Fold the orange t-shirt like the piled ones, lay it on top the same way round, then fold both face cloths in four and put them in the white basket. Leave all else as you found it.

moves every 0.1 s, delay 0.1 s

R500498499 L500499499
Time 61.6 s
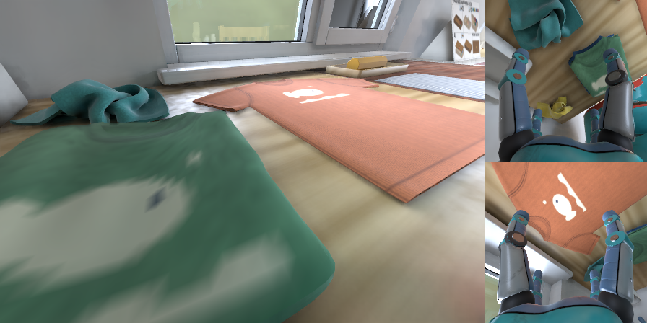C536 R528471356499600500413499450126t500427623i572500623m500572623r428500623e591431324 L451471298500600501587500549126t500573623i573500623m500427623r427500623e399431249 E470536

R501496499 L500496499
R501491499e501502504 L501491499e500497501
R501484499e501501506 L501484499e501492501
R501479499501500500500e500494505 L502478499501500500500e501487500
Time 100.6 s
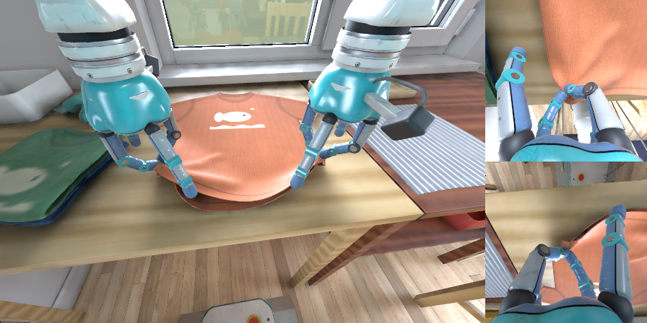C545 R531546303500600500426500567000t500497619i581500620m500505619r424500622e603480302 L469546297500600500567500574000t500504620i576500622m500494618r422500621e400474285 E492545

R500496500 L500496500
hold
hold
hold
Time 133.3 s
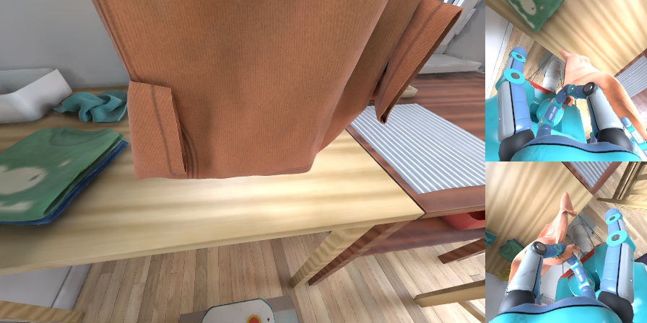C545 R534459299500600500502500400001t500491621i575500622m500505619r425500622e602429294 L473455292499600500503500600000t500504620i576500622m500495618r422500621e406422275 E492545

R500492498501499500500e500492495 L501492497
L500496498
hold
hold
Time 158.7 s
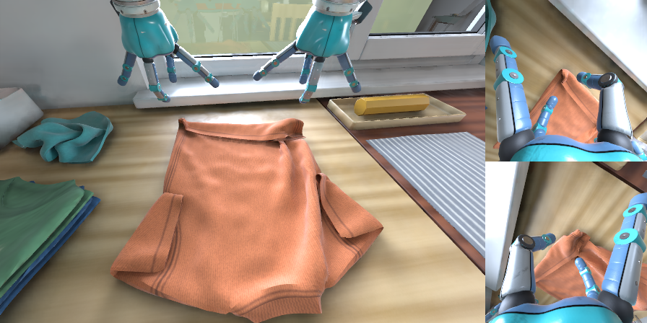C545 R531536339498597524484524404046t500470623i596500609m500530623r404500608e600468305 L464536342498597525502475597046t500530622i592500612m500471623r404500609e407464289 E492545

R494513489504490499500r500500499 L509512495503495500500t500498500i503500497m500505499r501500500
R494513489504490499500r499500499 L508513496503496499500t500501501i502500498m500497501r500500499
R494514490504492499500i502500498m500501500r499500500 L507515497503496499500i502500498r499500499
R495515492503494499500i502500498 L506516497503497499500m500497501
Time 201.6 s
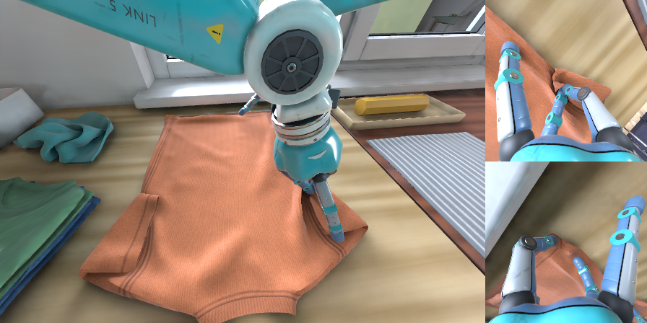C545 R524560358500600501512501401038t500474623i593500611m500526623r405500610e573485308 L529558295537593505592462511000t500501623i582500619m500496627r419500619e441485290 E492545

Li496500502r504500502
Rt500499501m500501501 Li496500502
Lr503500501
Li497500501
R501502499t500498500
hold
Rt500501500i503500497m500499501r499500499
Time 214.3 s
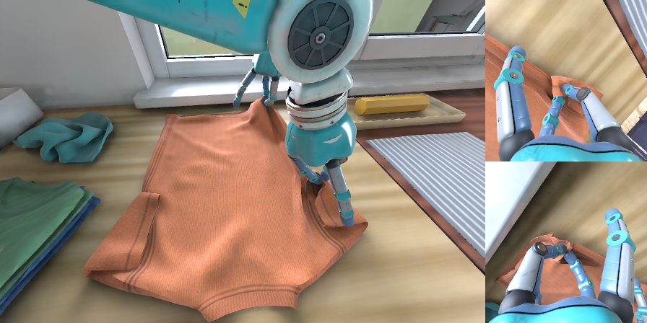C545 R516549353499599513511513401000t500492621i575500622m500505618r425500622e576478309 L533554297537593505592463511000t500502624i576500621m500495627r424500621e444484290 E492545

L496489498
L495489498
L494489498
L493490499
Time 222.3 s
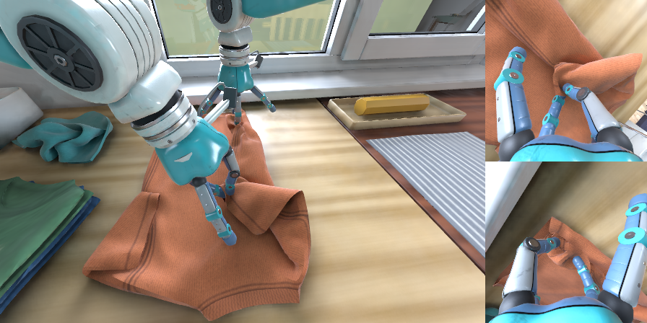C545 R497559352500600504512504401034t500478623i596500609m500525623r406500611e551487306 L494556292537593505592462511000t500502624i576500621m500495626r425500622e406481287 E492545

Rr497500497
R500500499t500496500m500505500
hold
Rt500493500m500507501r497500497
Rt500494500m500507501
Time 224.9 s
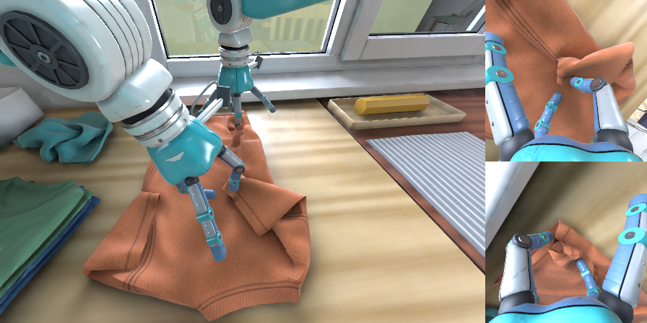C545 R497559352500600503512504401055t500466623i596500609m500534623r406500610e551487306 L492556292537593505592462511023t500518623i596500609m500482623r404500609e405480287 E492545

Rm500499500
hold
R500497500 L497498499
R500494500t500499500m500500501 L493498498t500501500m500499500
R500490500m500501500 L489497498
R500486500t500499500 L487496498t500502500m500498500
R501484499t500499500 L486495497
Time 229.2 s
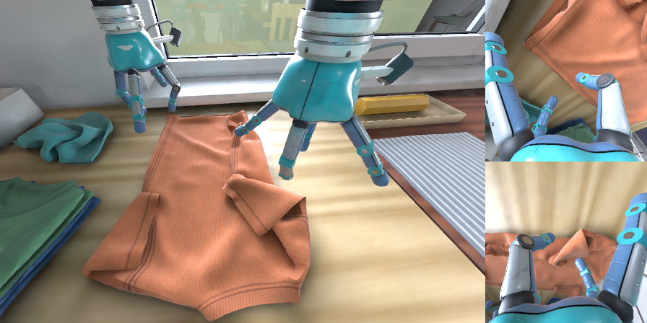C545 R519543294500600500446501416048t500469624i596500608m500531623r407500611e589481307 L456543335503600500599497512044t500528623i596500609m500472623r404500609e405466288 E492545

R501505485499503500500 L494505513501500502500
R501502492 L497501507
hold
R500499499
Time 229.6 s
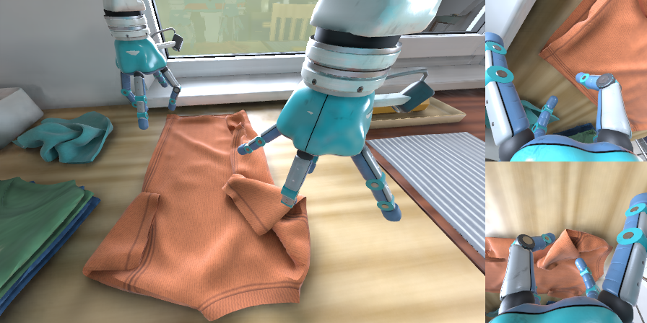C545 R519546288500600500443500418048t500469623i596500608m500531623r407500611e589484306 L453546342500600500599500512044t500528623i596500609m500472623r404500609e409469289 E492545

hold
L500499499
hold
R500500500
R501503500
R502507500501498501500m500499500
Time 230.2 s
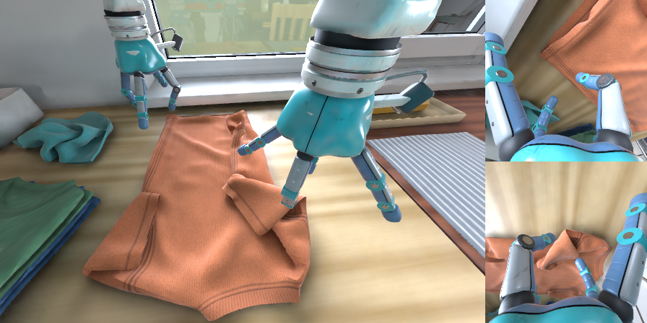C545 R519546288500600500443500418048t500469623i596500608m500531623r407500611e589484306 L453546342499600500599500512044t500528623i596500609m500472623r404500609e409469289 E492545

R502510500501497501500
R502512501500497500500
R503515502500496500500
R503516501500496500500t500501500
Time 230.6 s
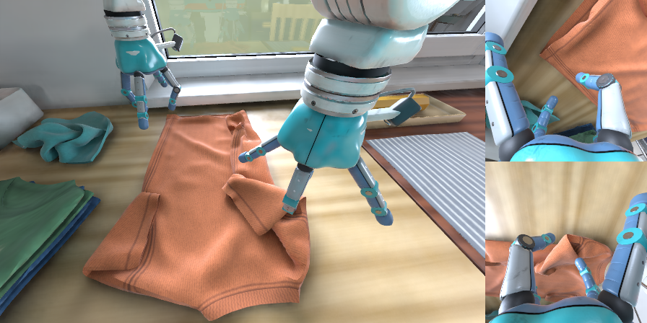C545 R520551289500600500446500416047t500469623i596500608m500530623r407500611e590487305 L453546342499600500599500512044t500528623i596500609m500472623r404500609e409469289 E492545

R503513501500497500500
R502510500500497500500
R501508501
R501505500501499501500
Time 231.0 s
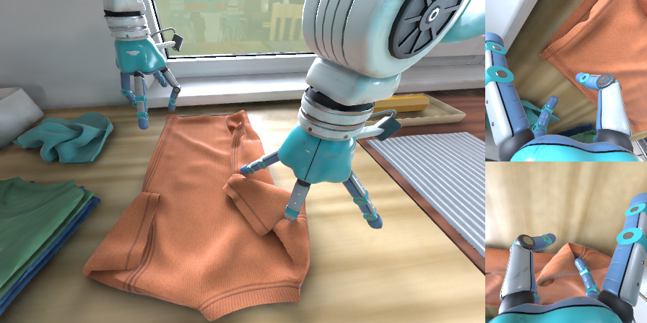C545 R521557289500600500450500413046t500470623i596500608m500530623r407500611e591490304 L453546342500600500599500512044t500528623i596500609m500472623r404500609e409469289 E492545

hold
hold
hold
Rt500503499m500496499
Rt500510497i497500503m500486496r498500499
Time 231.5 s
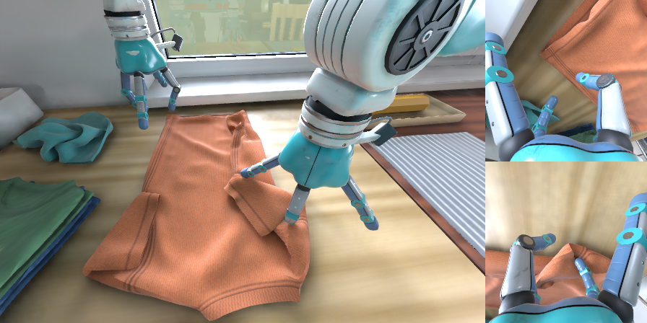C545 R521559290499600501451500413046t500470623i596500608m500530623r407500611e591491304 L453546342500600500599500512044t500528623i596500609m500472623r404500609e409469289 E492545

Rt500504499i499500500m500495499r497500497
Rt500510497i497500503m500487496r499500499
Rt500500501i501500499m500500501r498500498
Rt500507498i500500499m500490497r502500501
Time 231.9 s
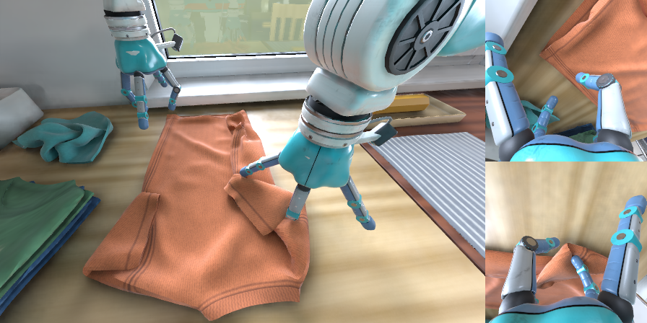C545 R521559290499600501451500413025t500480621i593500611m500519620r405500610e591491304 L453546342500600500599500512044t500528623i596500609m500472623r404500609e409469289 E492545

Rt500497502i503500497m500504502r498500499
Rt500506498i501500499m500491497r501500501
Rt500498502i504500497m500505503r498500498
Rt500504498i502500498m500494498r501500501
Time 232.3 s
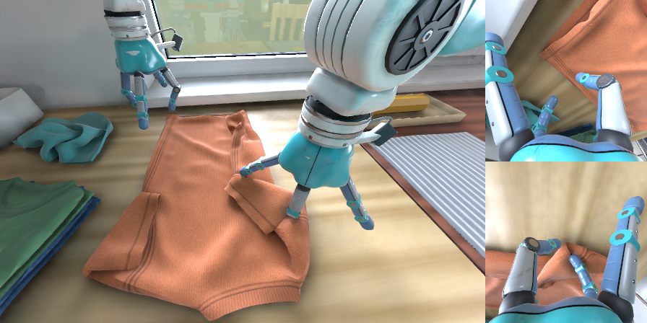C545 R521559290499600501451500413019t500482621i593500612m500515620r405500610e591491304 L453546342500600500599500512044t500528623i596500609m500472623r404500609e409469289 E492545

Rt500499502i503500497m500503503r498500499
Rt500505498i501500499m500492497r500500501
Rt500514493i496500503m500480488r504500503
Rt500501500i501500499m500498500r500500499
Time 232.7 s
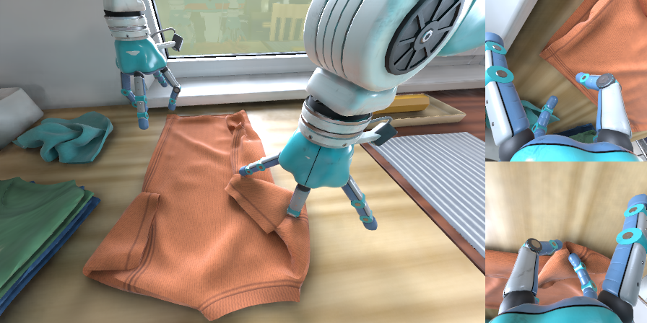C545 R521559290499600501451500413014t500485621i595500609m500512620r405500609e591491304 L453546342500600500599500512044t500528623i596500609m500472623r404500609e409469289 E492545

Rt500507497i498500502m500490495r501500501
Rt500514491i495500504m500481486r504500503
Rt500522484i495500504m500472475
Rt500521485i495500504m500473476r505500504
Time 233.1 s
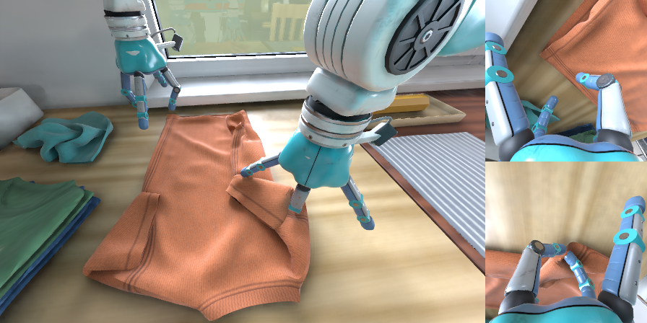C545 R521559290499600501451500413000t500491619i592500613m500504617r408500612e591491304 L453546342500600500599500512044t500528623i596500609m500472623r404500609e409469289 E492545

Rt500522484i494500504r506500504
Rm500473475
Rt500522483i494500504m500472474r506500504
Rt500523483i494500503m500471474r506500503
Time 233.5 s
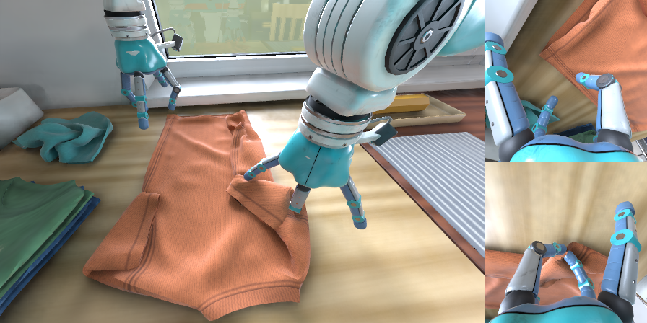C545 R521559290499600501451500413000t500492619i585500617m500504617r414500616e591491304 L453546342500600500599500512044t500528623i596500609m500472623r404500609e409469289 E492545

Rt500523482i494500503r506500503
Rm500470472r506500503
Rt500524481i495500502m500470471r505500503
Rr504500502
Rt500524480
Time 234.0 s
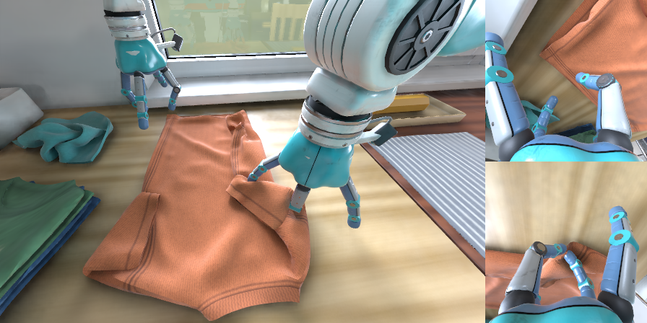C545 R521559290499600501451500413000t500492620i578500620m500504618r422500620e591491304 L453546342500600500599500512044t500528623i596500609m500472623r404500609e409469289 E492545

hold
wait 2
R498495499500502499500
R496491498500504499500
R494488497500507500500
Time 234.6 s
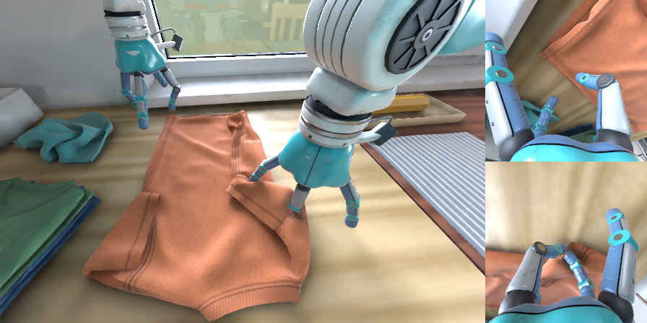C545 R521558290500600500450500413000t500492620i576500621m500505618r424500622e591490304 L453546342499600500599500512044t500528623i596500609m500472623r404500609e409469289 E492545

R493486496500509500500
R491487495500511499500
R489488494499512499500
R488490493499514500500
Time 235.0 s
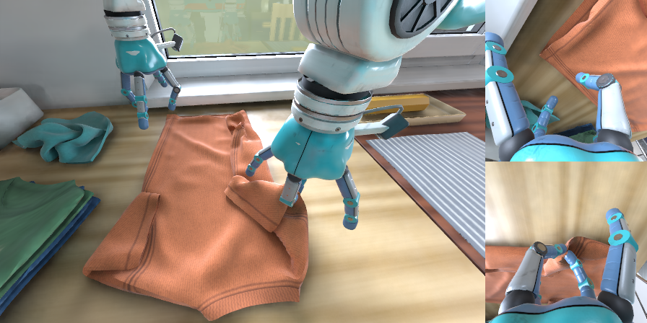C545 R518553288500600500439501420000t500492620i576500621m500505619r424500622e587490305 L453546342499600500599500512044t500528623i596500609m500472623r404500609e409469289 E492545

R488492493500515500500
R487493492500515500500
R486494492500515500500
R486496492500514500500
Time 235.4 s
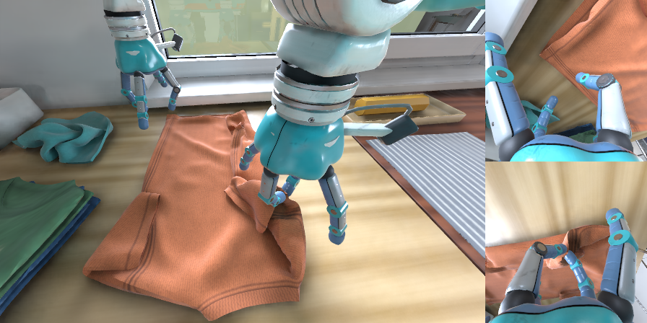C545 R512550285500600500424500435000t500492620i576500621m500505619r424500622e582491306 L453546342499600500599500512044t500528623i596500609m500472623r404500609e409469289 E492545

R486497491500514500500
R487498492500515500500
R487500492500515500500
R487501492500514500500
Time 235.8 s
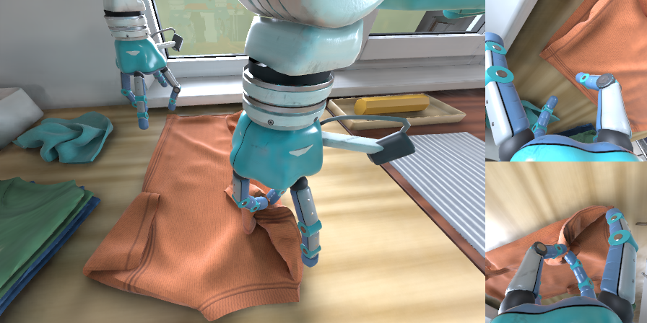C545 R506549282500600499411500454000t500492620i576500621m500505619r424500622e575494305 L453546342499600500599500512044t500528623i596500609m500472623r404500609e409469289 E492545

R486502492500514500500
R486503492500515500500
R487504492500515500500
R488506493501515500500
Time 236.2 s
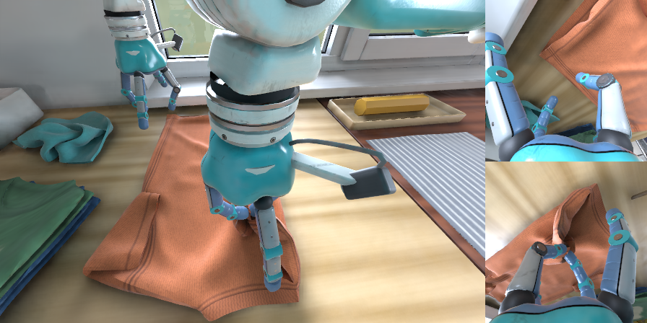C545 R500551279500600499403500474000t500492620i576500621m500505619r424500622e568498304 L453546342499600500599500512044t500528623i596500609m500472623r404500609e409469289 E492545

R488506493501514500500
R490507494500513500500
R492508495500511500500
R494507496500508500500
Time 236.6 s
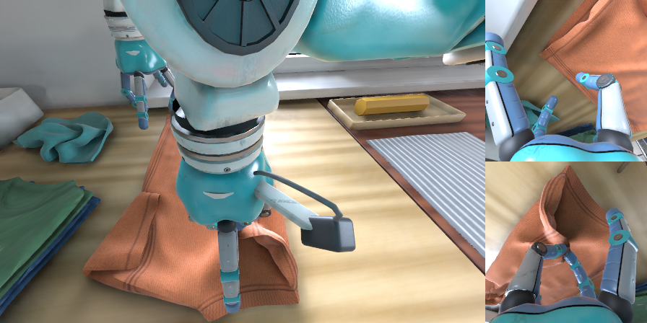C545 R495554276500600500400500496000t500492620i576500621m500505619r424500622e563503302 L453546342500600500599500512044t500528623i596500609m500472623r404500609e409469289 E492545

R496504496500506500500
R498502498
R499500499
R500499499
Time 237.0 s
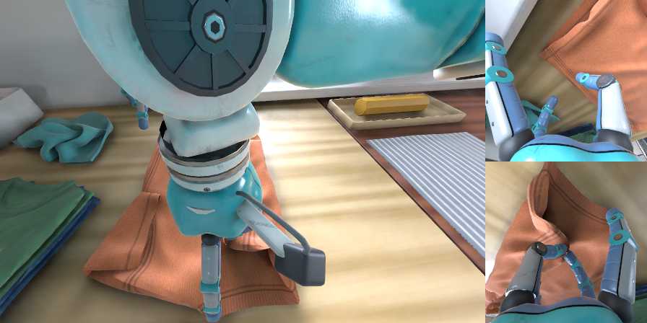C545 R493556275500600500400500505000t500492620i576500621m500505619r424500622e561505300 L453546342500600500599500512044t500528623i596500609m500472623r404500609e409469289 E492545

hold
hold
R499501499
R497503499
R497503499
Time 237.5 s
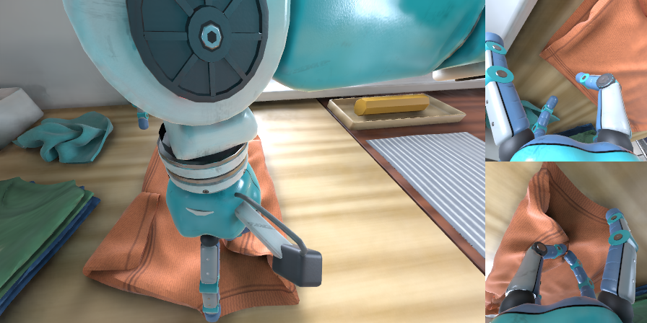C545 R493557275500600500400500505000t500492620i576500621m500505619r424500622e561505300 L453546342499600500599500512044t500528623i596500609m500472623r404500609e409469289 E492545

R498502499t500522483i499500501m500471474r501500500
Rt500517488m500477482r501500501
R499499499t500514491m500481487
Rt500509494i505500498m500488492r495500498
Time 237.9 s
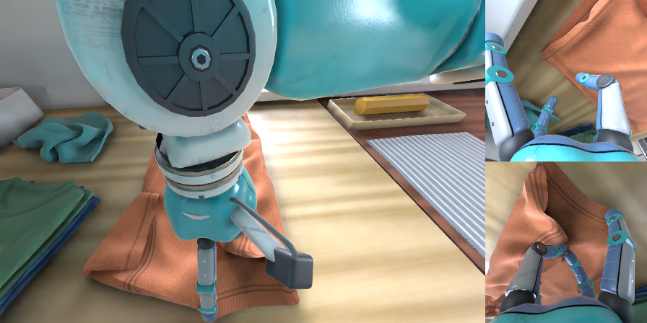C545 R492558275500600499400500505000t500492621i575500622m500505619r425500622e560506300 L453546342500600500599500512044t500528623i596500609m500472623r404500609e409469289 E492545

Rt500498500i513500493m500502500r488500494
Rt500491502i516500490m500512504r481500488
Rt500490503i512500492m500515505r485500489
Ri510500493m500513504
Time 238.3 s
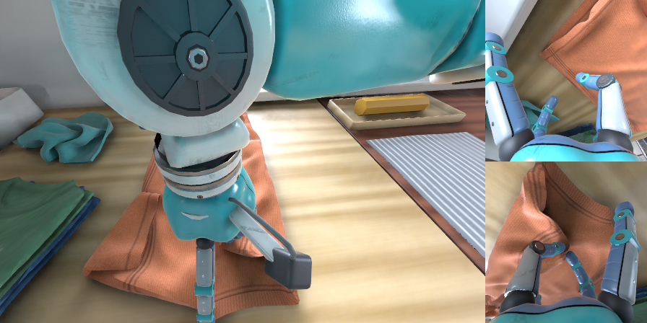C545 R492558275500600499400500505010t500486622i588500615m500510621r411500614e560506299 L453546342500600500599500512044t500528623i596500609m500472623r404500609e409469289 E492545

Ri507500494m500506501r497500497
Rt500499500r495500495
Rt500497500m500503500
R500497499t500496500i502500498m500504500
R500496499i502500498r497500497
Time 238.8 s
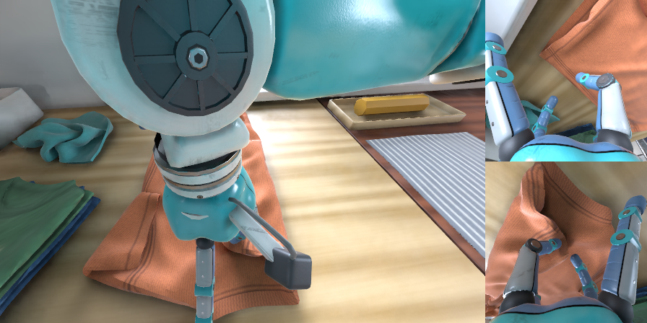C545 R492558275500600499400500505025t500481623i594500611m500519623r407500612e560506299 L453546342500600500599500512044t500528623i596500609m500472623r404500609e409469289 E492545

R500494499t500495500m500505500r497500497
R501493499i502500498
Ri502500498
hold
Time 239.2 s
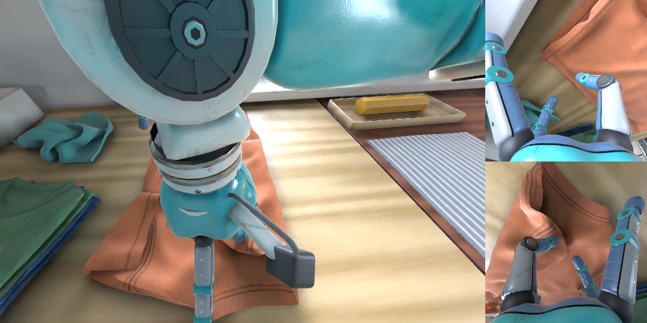C545 R492556275500600499400500505036t500475623i593500612m500524623r408500612e560505300 L453546342500600500599500512044t500528623i596500609m500472623r404500609e409469289 E492545

Ri502500498
Ri504500496
R499497500
R498492500500501500500
R497487500500502500500t500499500m500502500
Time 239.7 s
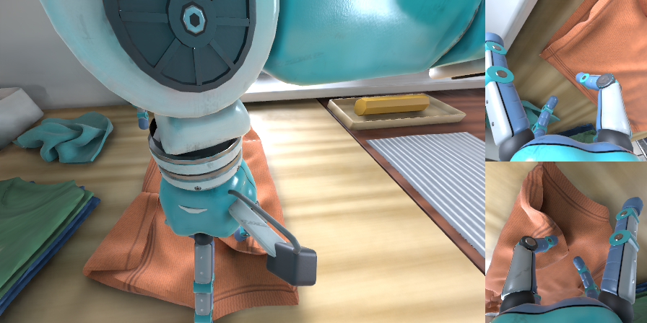C545 R492556275500600499400500505038t500474623i592500612m500526623r408500612e560505300 L453546342499600500599500512044t500528623i596500609m500472623r404500609e409469289 E492545

R495482500501502500500
R492479500501502500500t500498500
R487483500500503501500
R482489500500503502500m500501500
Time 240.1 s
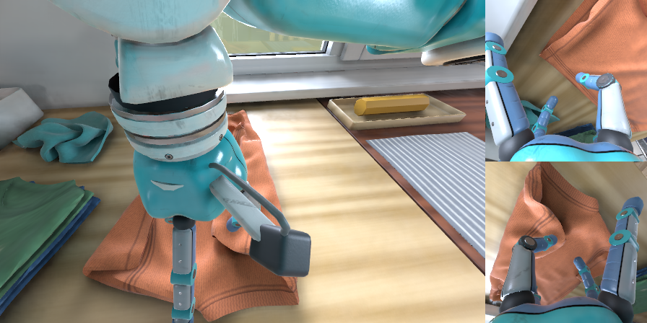C545 R489548276500600500400500508041t500473623i592500612m500527623r408500612e557502301 L453546342499600500599500512044t500528623i596500609m500472623r404500609e409469289 E492545

R476494500501503503500
R470496500501503503500t500499500
R467497499500502503500
R466498499500502504500
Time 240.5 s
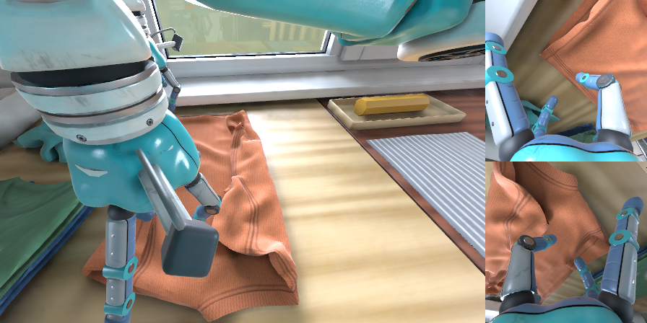C545 R478546276496600501401496513043t500472623i592500612m500528623r408500612e549501300 L453546342499600500599500512044t500528623i596500609m500472623r404500609e409469289 E492545

R468499499501502504500
R470501499501501503500
R474502498501500502500
R478503498500500502500
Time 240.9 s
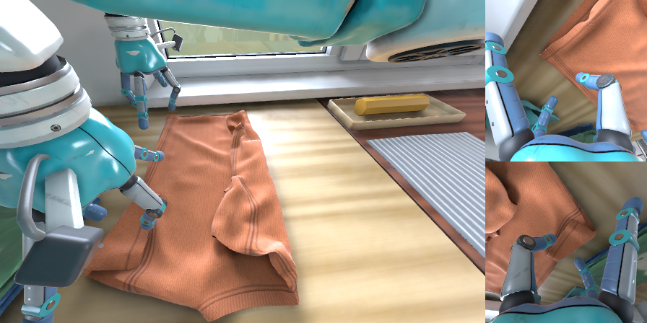C545 R464547276492600501401492515043t500471623i592500612m500528623r408500612e539500296 L453546342499600500599501512044t500528623i596500609m500472623r404500609e409469289 E492545

R483503499500500502500
R487502499
R494501499
hold
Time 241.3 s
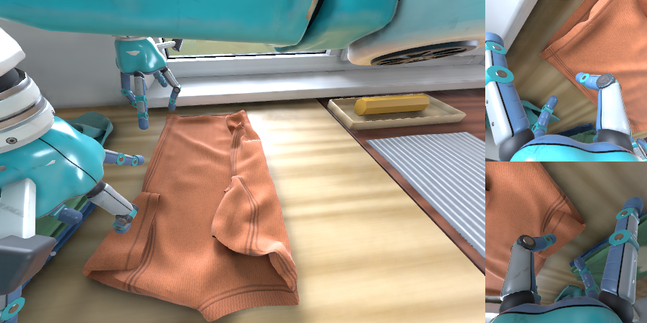C545 R457548276490600501402490515043t500471623i592500612m500528623r408500612e533500293 L453546342499600500599500512044t500528623i596500609m500472623r404500609e409469289 E492545

R500499499
hold
L500499499
R500501499 L500501499
R500504499t500501500 L501505499500500499500t500499500m500501500
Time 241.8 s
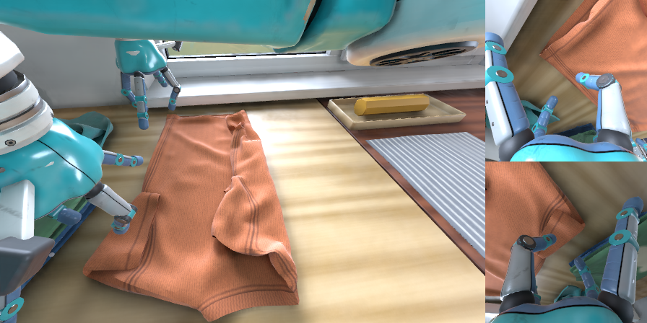C545 R457549276490599501402490515043t500471623i592500612m500528623r408500612e532500293 L453546342500600500599500512044t500528623i596500609m500472623r404500609e409469289 E492545

R500507499 L501508499
R499509498500500499500m500498500 L500511499500500498500
R499511498t500501500r498500498 L500513499501500498500t500496499i500500501m500506499
R499513498499499499500t500501500r496500497 L500515499501500498500t500499500i501500500m500502500
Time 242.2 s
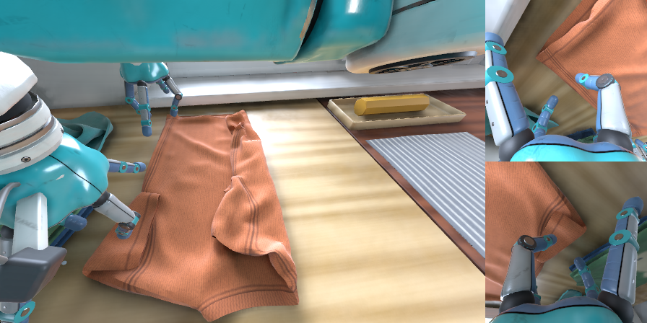C545 R457552275491600501402491515042t500472623i592500612m500528623r408500612e532501292 L454551342502600500599498512042t500527623i596500609m500473623r404500609e409472289 E492545

R500512499t500505498i503500497m500494498r497500497 L501515499500500498500t500496499i499500501m500506499
R500510499500500499500t500501500i504500496m500499500r496500496 L501512500500500498500t500499500i499500500m500501500
R499507499500500499500i503500497 L500509500t500501500i500500499m500499500
R499505498t500499501r498500498 L500506499501500499500i502500498
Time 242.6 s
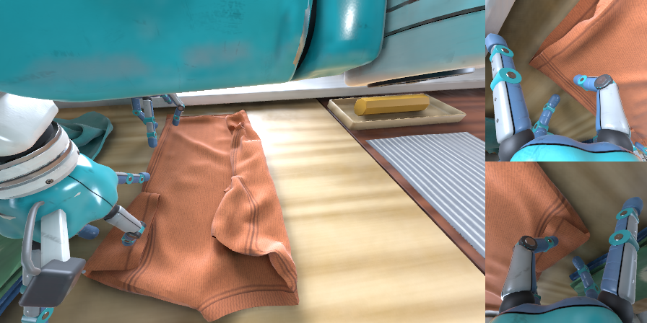C545 R456558275492600500401492514036t500475623i592500612m500524623r408500612e532503290 L454557342504600500599496512034t500524623i593500611m500477622r404500609e410476289 E492545

Li502500498
Rr498500498 L500500499
Rr498500498 Li502500498
Li502500498
Li504500496
R500500499 L501499499
R500501499 L501500499
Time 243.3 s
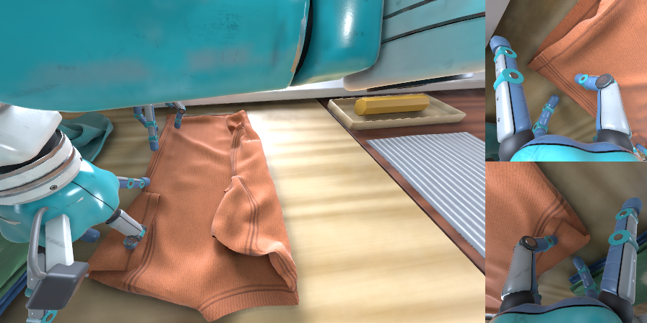C545 R456559275492600500401492514037t500474623i592500613m500525623r410500614e531504290 L454559342505600501599495512038t500526623i592500613m500475623r404500609e410478289 E492545

R500501499 L500501499
R500501500 L500501499
L500501499
R500501499 L500501500
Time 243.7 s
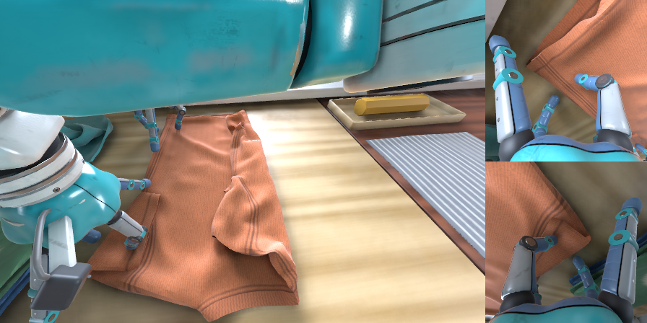C545 R456560275492600500401492514037t500474623i592500613m500525623r410500614e531504290 L454560342505600501599495512038t500526623i592500612m500475623r404500609e410478289 E492545

L500501500
L500501499m500499501
L500501499
Lt500499500
hold
Lt500499501
Lt500500501m500498502
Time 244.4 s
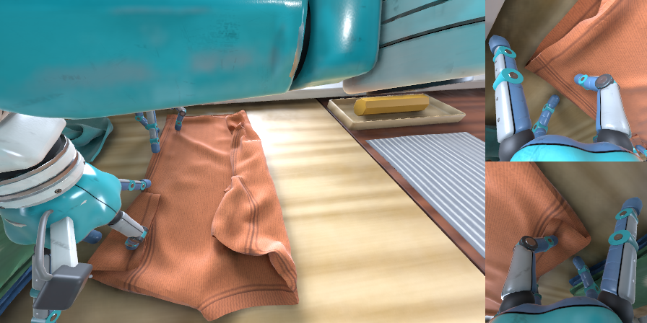C545 R456560275493600500401493514037t500475623i592500613m500525623r410500614e531504289 L454560342505600501599495512037t500525623i592500612m500475622r404500609e410479289 E492545

Rt500501500i505500496m500499500r494500495 Lt500498500m500501501
Rt500505499i504500497m500493498 L501501499t500495498i504500497m500506498
R501501499t500503500i504500496m500497500 L502501499t500489495i501500499m500515494r503500502
Rt500506498i502500498m500492497 L503501500t500483492i499500501m500525488r505500504
R502500500t500515493i498500501m500479489r501500501 Lt500483492i495500504m500523487r505500504
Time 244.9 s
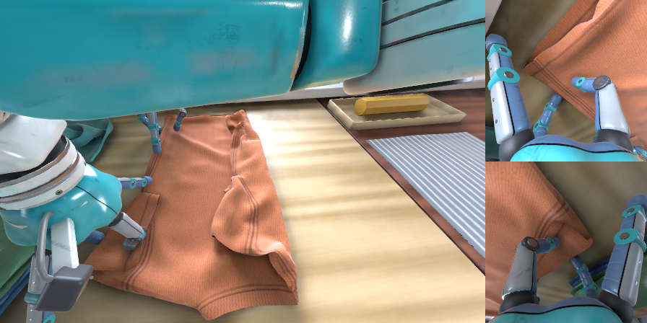C545 R456560275492600500401493514029t500478622i595500610m500521623r405500610e531504289 L455561342505600501599495512020t500518620i593500611m500484619r406500610e411479289 E492545

Rt500525485i495500504m500466476r504500503 L502499500t500480488i495500504m500526481r505500504
R501499499t500524483i495500504m500467474r506500505 Lt500483490i495500504m500521485r505500504
R501499498t500517489i495500504m500478483r505500504 L502500499t500485490i495500503m500520486r506500504
R502500499i495500504r505500504 L502501499t500483489m500522484r506500504
